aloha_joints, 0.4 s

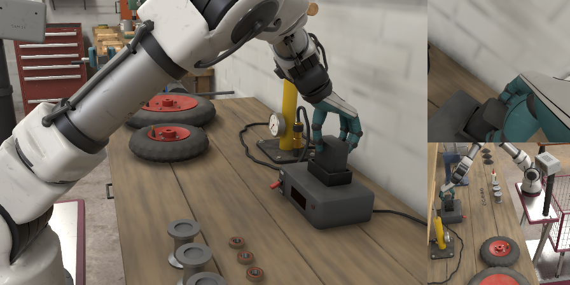R joints -157 -45 -116 99 -83 48 73, 913 108 144, 0 0 -100, 100 6 0, 38, tips 14 20 124, 21 73 125, 4 73 126, -12 73 122. Camera 418 -673 491, 26 90 -36, 96 -27 1
[-2.743, -0.778, -2.019, 1.722, -1.448, 0.833, 1.276, 0.40, 0.014, 0.020, 0.124, 0.021, 0.073, 0.125, 0.004, 0.073, 0.126, -0.012, 0.073, 0.122]

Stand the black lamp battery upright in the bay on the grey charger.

[-2.742, -0.778, -2.018, 1.720, -1.444, 0.834, 1.272, 0.57, 0.014, 0.008, 0.124, 0.021, 0.085, 0.125, 0.004, 0.086, 0.125, -0.013, 0.084, 0.122]
